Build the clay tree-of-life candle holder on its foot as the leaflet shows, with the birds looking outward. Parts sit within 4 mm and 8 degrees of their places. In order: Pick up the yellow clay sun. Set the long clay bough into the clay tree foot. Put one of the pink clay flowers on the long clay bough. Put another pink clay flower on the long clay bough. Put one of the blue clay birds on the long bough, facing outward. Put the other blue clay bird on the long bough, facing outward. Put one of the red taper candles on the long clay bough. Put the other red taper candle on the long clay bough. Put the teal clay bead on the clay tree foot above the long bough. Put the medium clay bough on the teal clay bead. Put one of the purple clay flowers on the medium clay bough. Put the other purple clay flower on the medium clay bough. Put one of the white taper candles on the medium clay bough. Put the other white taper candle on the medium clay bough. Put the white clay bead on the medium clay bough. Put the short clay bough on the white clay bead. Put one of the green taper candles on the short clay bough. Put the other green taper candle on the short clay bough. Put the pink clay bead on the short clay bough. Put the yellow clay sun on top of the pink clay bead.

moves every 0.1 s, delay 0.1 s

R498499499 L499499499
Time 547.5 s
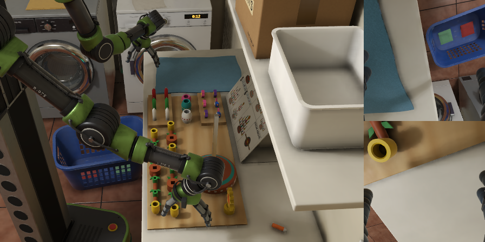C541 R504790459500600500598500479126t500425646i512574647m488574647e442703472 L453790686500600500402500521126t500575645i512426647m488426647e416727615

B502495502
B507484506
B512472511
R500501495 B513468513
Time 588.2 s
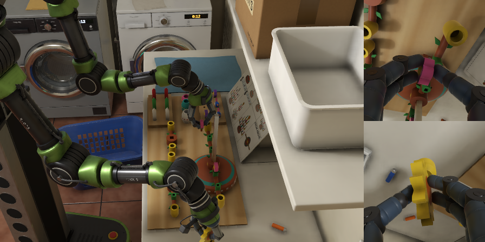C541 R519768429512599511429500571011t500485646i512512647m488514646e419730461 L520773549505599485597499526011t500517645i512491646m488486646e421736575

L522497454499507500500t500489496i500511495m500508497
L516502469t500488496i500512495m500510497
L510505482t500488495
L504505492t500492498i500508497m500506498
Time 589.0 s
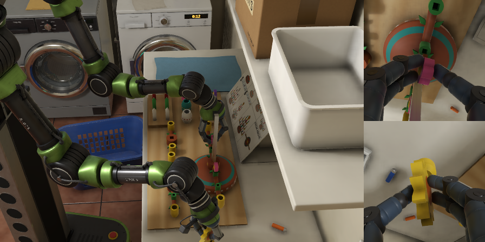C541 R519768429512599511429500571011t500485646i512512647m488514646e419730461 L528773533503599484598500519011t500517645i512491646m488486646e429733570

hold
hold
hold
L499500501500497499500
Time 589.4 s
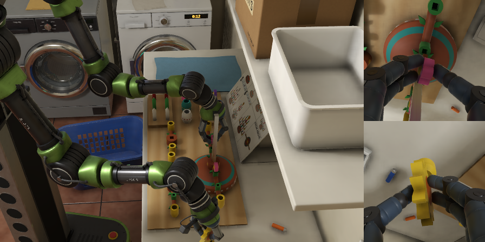C541 R519769429512599511429500571011t500485646i512512647m488514646e419730461 L528773534503599485598500518011t500516645i512491646m488486646e429733570

L498502501501492498500
L497505501502490497500
Ri500486494 L497506501
L498507500501496499500
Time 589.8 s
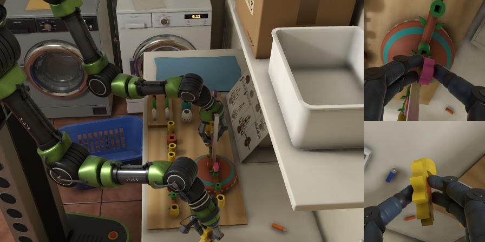C541 R519768429512599511429500571011t500485646i512511647m488514646e419730461 L528775534506599486596497526011t500516645i512491646m488486646e428734570

L499507501
L499507501
L499506501
L499506501
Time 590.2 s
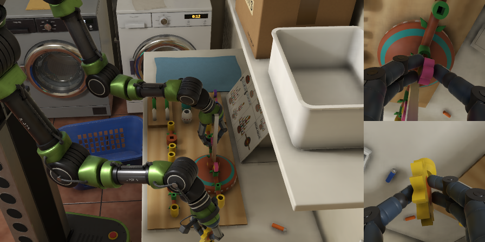C541 R519769429512599511429500571011t500485646i512511647m488514646e419730461 L528777534507599487596497528011t500516645i512491646m488486646e428734570

L499506501
L499505501
hold
hold
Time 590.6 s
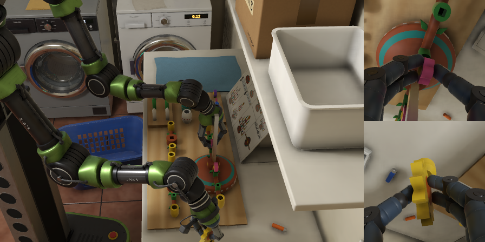C541 R519768429512599511429500571011t500485646i512511647m488514646e419730461 L528779534506599487596497527011t500516645i512491646m488486646e428734570

L499500500
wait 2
Lt500494498i500506497m500505498
L499498501t500498499i500502499m500502499
Lt500501500i500499500m500499500
L499499501t500502500i500498500m500498500
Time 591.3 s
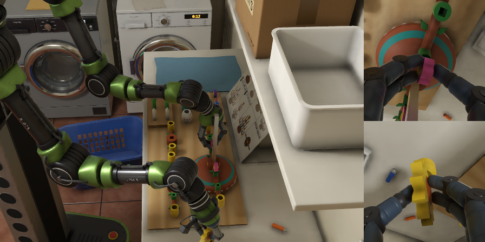C541 R519768429512599511429500571011t500485646i512511647m488514646e419730461 L528779534507599487596497528012t500517645i512490647m488485646e428734570

Lt500503500i500497500m500497500
Lt500504500i500496500m500495500
Lt500512500i500483500m500488500
L498498501t500519500i500476500m500480500
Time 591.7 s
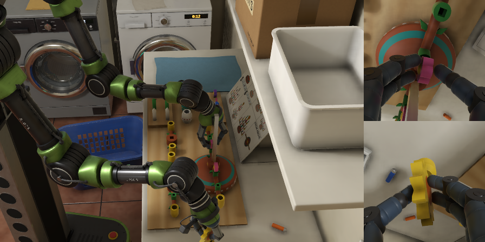C541 R519768429512599511429500571011t500485646i512511647m488514646e419730461 L528779534507599487596497528024t500523645i512484647m488480646e428734570

L498491501i500478500
L499484501499499500500
L499479501498496501500m500495500
L500478502495492503500
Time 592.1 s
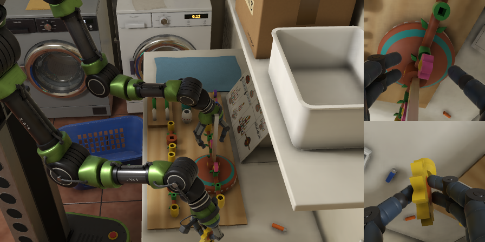C541 R519768429512599511429500571011t500485646i512511647m488514646e419730461 L528775534506599486596498529058t500539645i512463647m488463646e428734570

L501479506492485505500
L503481511488479506500
L506485517485473507500
L508490523483469508500
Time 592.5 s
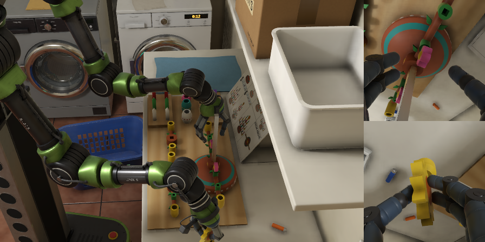C541 R519769429512599511429500571011t500485646i512511647m488514646e419730461 L529769536505597476588508547059t500539645i512462647m488462646e431733570

L509497527482466509500
L509503529483464509500
L509507529483463508500
L509509528484462508500
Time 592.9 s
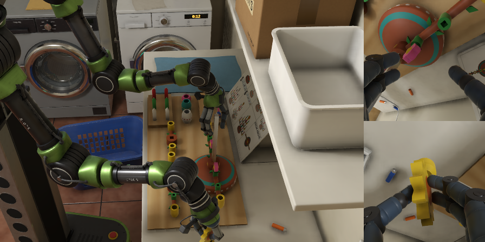C541 R519768429512599511429500571011t500485646i512511647m488514646e419730461 L532769544508591459562527573059t500539645i512462647m488462646e434732574

L508511528484462507500
L507512527485462507500
L506513527486461507500
L505513527487461508500
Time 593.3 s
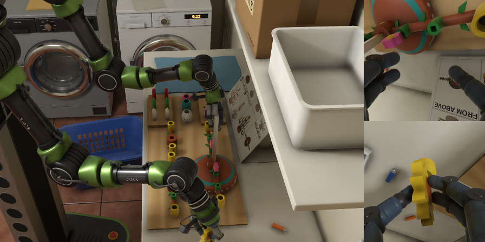C541 R519768429512599511429500571011t500485646i512511647m488514646e419730461 L535773553521584450525545586059t500539645i512462647m488462646e434732577

L504513526487461508500
L504514526488461508500
L503514525488461508500
L503514526489460508500
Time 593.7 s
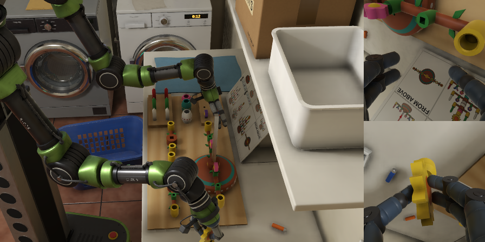C541 R519768429512599511429500571011t500485646i512511647m488514646e419730461 L537778561536579451483557580059t500539645i512462647m488462646e434732580

L502513526490460508500
L502513526491460509500
L502513526491461510500
L502512526491461510500
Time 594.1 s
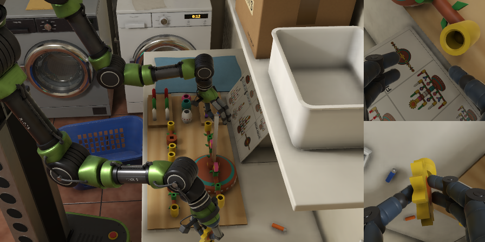C541 R519768429512599511429500571011t500485646i512511647m488514646e419730461 L539782569548578461446562557059t500539645i512462647m488462646e435732582

L501511526492461511500
L500511526493460512500
L500510526494461513500
L500509527494461514500
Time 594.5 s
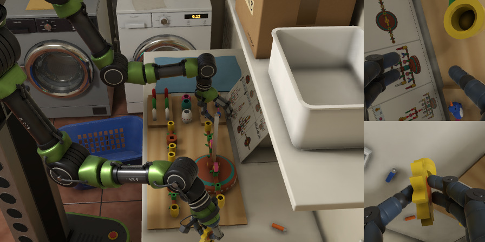C541 R519768429512599511429500571011t500485646i512511647m488514646e419730461 L539786578552582476420556522059t500539645i512462647m488462646e438731583

L500508528494461515500
L499508528494462517500
L499507529495462518500
L498505529496464519500
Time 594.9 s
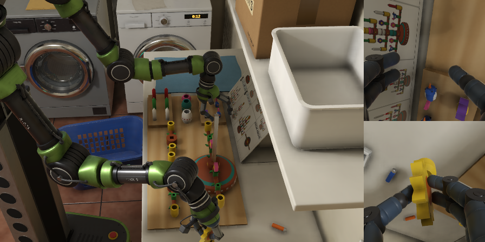C541 R519768429512599511429500571011t500485646i512511647m488514646e419730461 L539789587543590491411541482059t500539645i512462647m488462646e445727586

L498504528497466519500
L497503526497469519500
L497501523497473517500
L497500520498477515500
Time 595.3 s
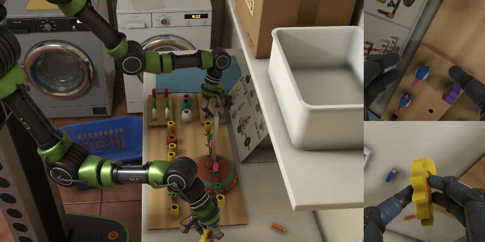C541 R519768429512599511429500571011t500485646i512511647m488514646e419730461 L539791596525597501417522449059t500539645i512462647m488462646e455721591

L498499514499485510500
hold
hold
hold
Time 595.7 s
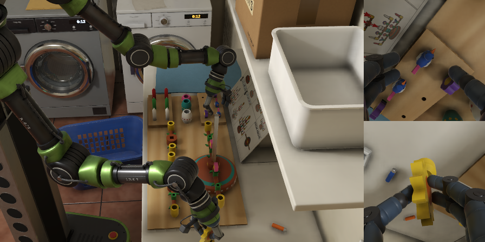C541 R519768429512599511429500571011t500485646i512511647m488514646e419730461 L538791600516599502423514438059t500539645i512462647m488462646e459717593

hold
L499506500t500496500i500504500m500504500
L500513500499499500500t500495500i500505500m500505500
L501519500i500505500
L501520500t500495500i500505500m500505500
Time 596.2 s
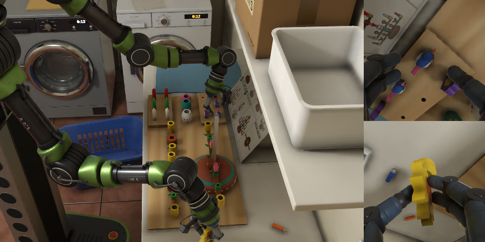C541 R519768429512599511429500571011t500485646i512511647m488514646e419730461 L538794600516599502423514438052t500535645i512466647m488466646e461716594

L501517500500500500500t500498500i500502500m500502500
L500511500t500493499i500506499m500505499
L499506500t500498500i500502500m500501500
Lt500493499i500506499m500505499
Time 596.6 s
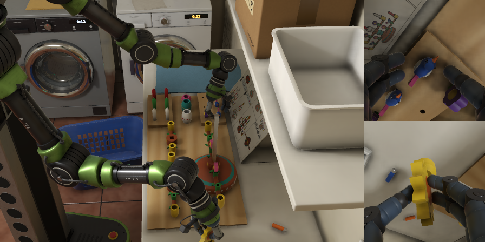C541 R519768429512599511429500571011t500485646i512511647m488514646e419730461 L539799600515599502423513437043t500530645i512470646m488470646e464713594

Lt500502501i500499500m500500501
Lt500502501
hold
hold
Lt500495500i500504500m500505500
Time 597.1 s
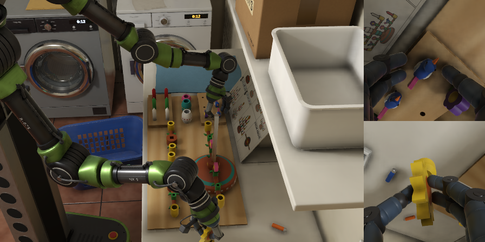C541 R519768429511599511429500571011t500485646i512511647m488514646e419730461 L539800600516599502423513437043t500530646i512470646m488470647e464713594

hold
Lt500495500i500504500m500506500
Lt500495500i500504500m500505500
Lt500495500i500504500m500505500
Lt500495500i500504500m500506500
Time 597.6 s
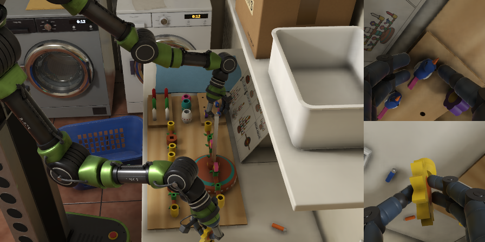C541 R519768429512599511429500571011t500485646i512511647m488514646e419730461 L539800600516599502423513437030t500524646i512475646m488477647e464713594

Lt500495500i500504500m500505500
Lt500495500i500504501m500506500
Lt500495500i500504501m500506500
Lt500500499i500505500m500501500
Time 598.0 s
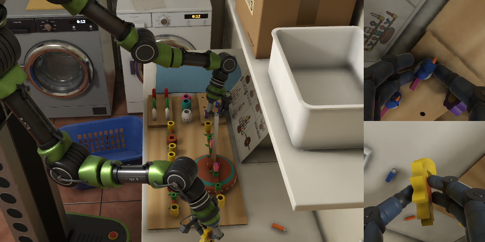C541 R519768429512599511429500571011t500485646i512511647m488514646e419730461 L539800600516599502423513437020t500518646i512480647m488482647e464713594

Lt500501499i500506499
Lt500501500i500506500
Li500505500
Li500505500
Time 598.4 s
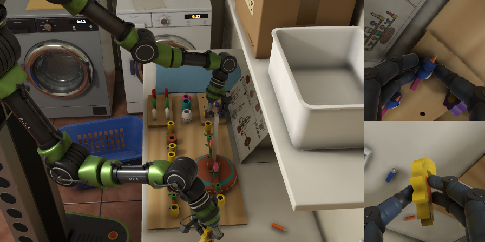C541 R519768429512599511429500571011t500485646i512511647m488514646e419730461 L539800600516599502423513437018t500519645i512486647m488482647e464713594

Li500505500
Lt500499499i500501499m500502499
Lt500493498i500504498m500506498
Lt500487495i500508496m500510496
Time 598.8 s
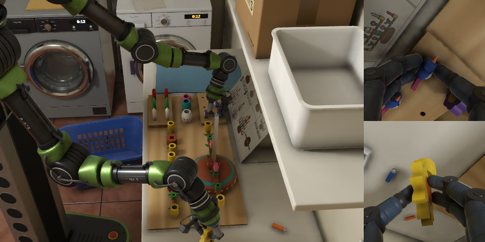C541 R519768429512599511429500571011t500485646i512511647m488514646e419730461 L539800600516599502423513437017t500519646i512489647m488483647e464713594

Lt500487495i500510496m500511496
Lt500490496i500508497m500509497
Lt500491497
hold
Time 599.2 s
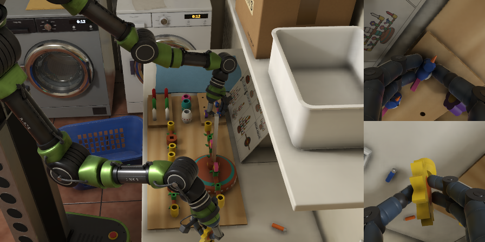C541 R519768429512599511429500571011t500485646i512511647m488514646e419730461 L539800600516599502423513437014t500517645i512489646m488483646e464713594

hold
hold
hold
L498498499
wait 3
L498490499
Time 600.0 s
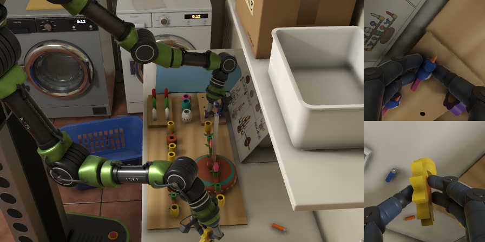C541 R519768430511599511429500571011t500485646i512511647m488514646e419730461 L539800600516599502423513437014t500517645i512489646m488483646e464713594

Ri500485493m500482492 L498482499
L499475499500502499500
L499475498500505497500
L500480494501512494500
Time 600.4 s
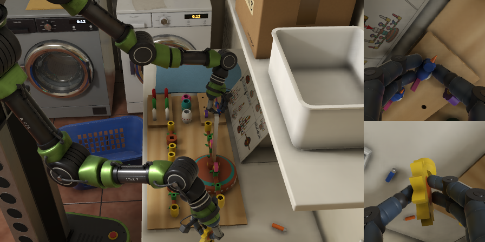C541 R519768429512599511429500571011t500485646i512511646m488514646e419730461 L539794600517599502422514439014t500517645i512489646m488484646e461716593

L502486490501518490500
L504492484501526487500
L506495481502531485500
L506496478502535485500
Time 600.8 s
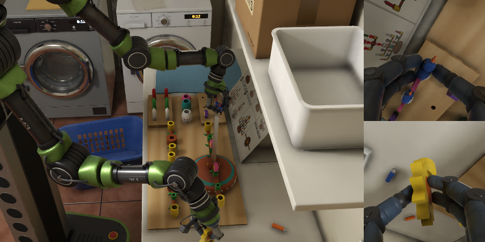C541 R519768429511599511429500571011t500485646i512511646m488514646e419730461 L541790595529596497412525460014t500517645i512489646m488484646e455720591

L505495477503537485500
L504494476503539486500
L503494476503540487500
L502492477503540488500
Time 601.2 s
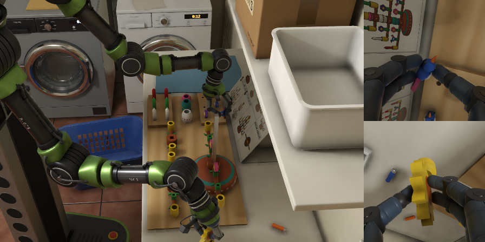C541 R519768429512599511429500571011t500485646i512511646m488514646e419730461 L543789588540590485409541500014t500517645i512489646m488484646e451724587

L501491477503540489500
L500490478503541490500
L499488477504541491500
L497488478504541493500
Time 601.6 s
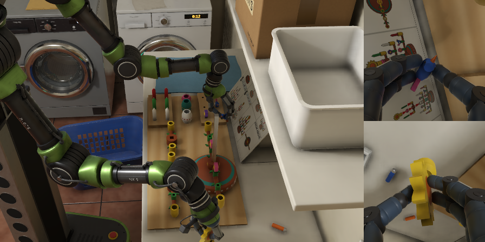C541 R519768429511599511429500571011t500485646i512511646m488514646e419730461 L544786580540586469423550540014t500517645i512489646m488484646e449725585

L496486479505541493500
L494485480505541494500
L493484480506541495500
L492484481506541496500
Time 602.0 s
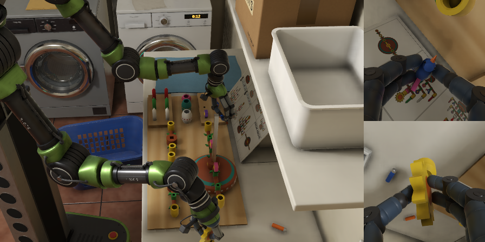C541 R519768429511599511429500571011t500485646i512511646m488514646e419730461 L543782573529586458453551572014t500517645i512489646m488484646e448726582

L491484481507541496500
L490485482507541496500
L489485482508542497500
L487485482508541498500
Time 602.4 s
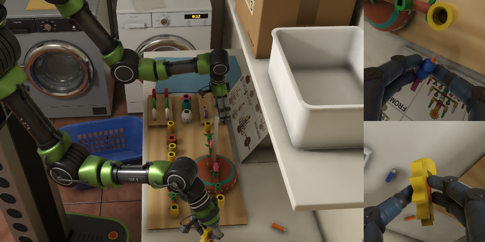C541 R519768429511599511429500571011t500485646i512511646m488514646e419730461 L539777567512589455492546589014t500517645i512489646m488484646e447726580

L487485481509541498500
L486486481510541498500
L485488480511541498500
L484490480512540498500
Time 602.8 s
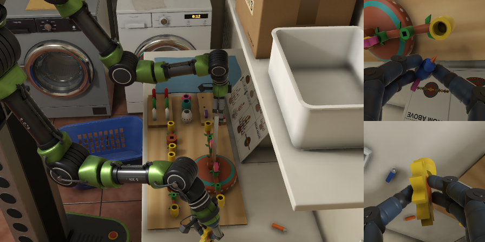C541 R519768429511599511429500571011t500485646i512511646m488514646e419730461 L535773561495593464535536587014t500517645i512489646m488484646e446727576

L484492479512540498500
L484495478513539498500
L485498478513538498500
L486503479513535498500
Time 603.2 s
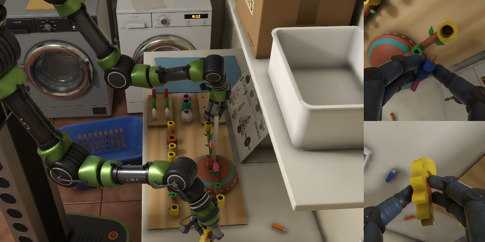C541 R519768429512599511429500571011t500485646i512511646m488514646e419730461 L530771554485597482570523568014t500517645i512489646m488484646e443728572

L488506482512531498500
L492510487510525498500
L495511491508519498500
L497509496505511499500
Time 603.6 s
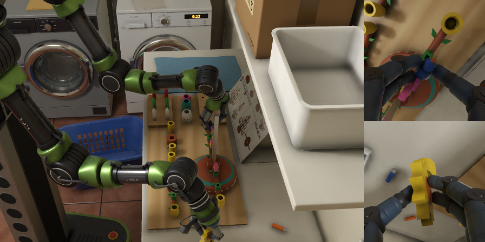C541 R519768429512599511429500571011t500485646i512511646m488514646e419730461 L527774550484599499588515545014t500517645i512489646m488484646e439729569

hold
L498501500
hold
hold
hold
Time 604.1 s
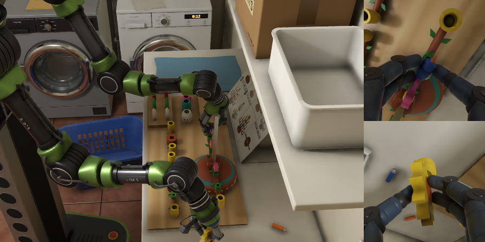C541 R519768429512599511429500571011t500485646i512511646m488514646e419730461 L527775549484599502590514542014t500517645i512489646m488484646e439730568

hold
hold
L500500501t500492497i500509496
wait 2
L499499501
hold
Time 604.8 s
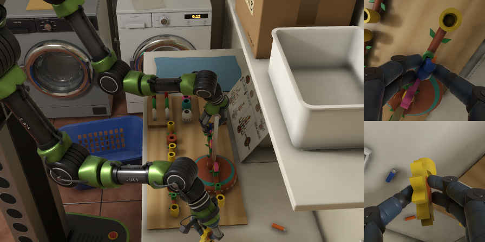C541 R519768429512599511429500571011t500485646i512511646m488514646e419730461 L527775549484599502590514542014t500518645i512489646m488484646e439729568

hold
L498500501500498499500
L498502502499494498500
L498504502499493497500
L498505501499494498500
L499506501
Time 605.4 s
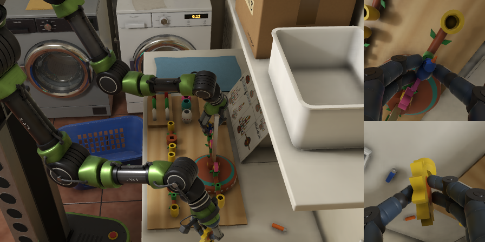C541 R519768429512599511429500571011t500485646i512511646m488514646e419730461 L527776550486599500587512547014t500518645i512489646m488484646e438730569

L499506500
L499507500
L499507500
L499507501
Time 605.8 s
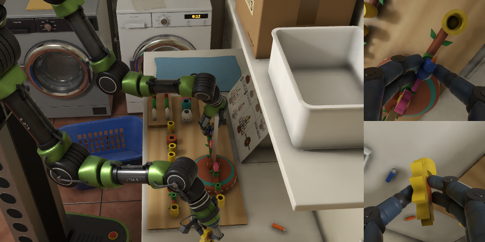C541 R519768429512599511429500571011t500485646i512511646m488514646e419730461 L527779549486599500587512548014t500518645i512489646m488484646e437730569

L499506501
L499505501
hold
hold
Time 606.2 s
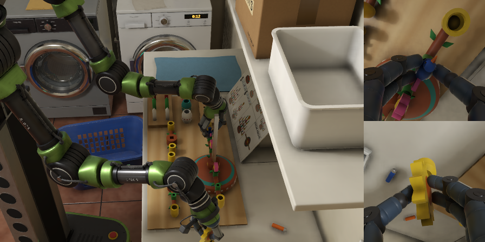C541 R519768429512599511429500571011t500485646i512511646m488514646e419730461 L527781549486599500587512548014t500518645i512489646m488484646e437730569

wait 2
Lt500495499i500504499m500504499
L499498500t500499500i500501500m500501500
Lt500502500i500499500m500498500
L499499500t500503500i500497500m500497500
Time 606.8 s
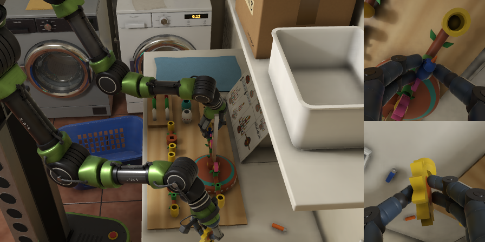C541 R519768429512599511429500571011t500485646i512511646m488514646e419730461 L527781549486599500587512548015t500519645i512489646m488483647e437730569

Lt500504500i500496500m500496500
L499500501t500508500i500488500m500492500
Lt500515500i500480500m500485500
L499497501t500511500
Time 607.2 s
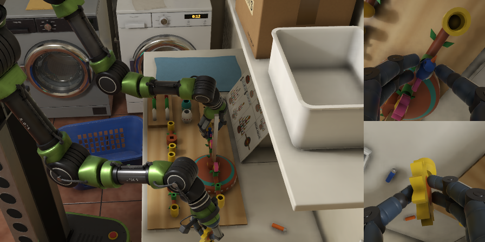C541 R519768429512599511429500571011t500485646i512511646m488514646e419730461 L527781549486599500587512548029t500525645i512481646m488477647e437730569

L499491501
L499483501t500502500m500497500
L499477504500500499500
L500475510499500498500
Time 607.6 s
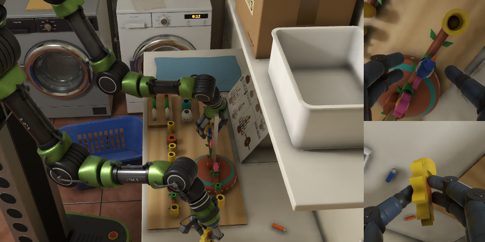C541 R519768429512599511429500571011t500485646i512511646m488514646e419730461 L527778550486599500587512548050t500534645i512467646m488467647e438730569

L502478524499500497500
L504484540498500497500
L507492555497500496500
L508500565496500495500
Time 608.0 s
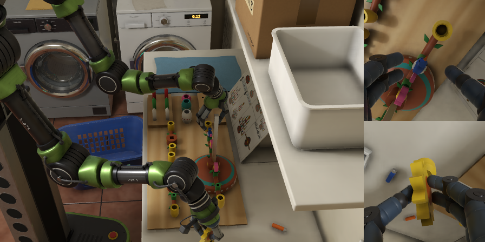C541 R519769429512599511429500571011t500485646i512511646m488514646e419730461 L528771557489599499587510548050t500534645i512467646m488467647e436731573

L509507570496500494500
L509512572496500494500
L509517571496500494500
L509520571497500493500
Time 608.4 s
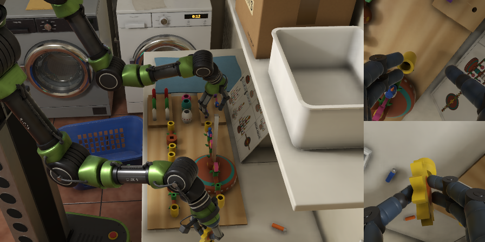C541 R519768429512599511429500571011t500485646i512511646m488514646e419730461 L532774579495600494588507547050t500534645i512467646m488467647e434733581

L508524570497500493500
L508527569497500493500
L508529566496500494500
L508529561497500494500
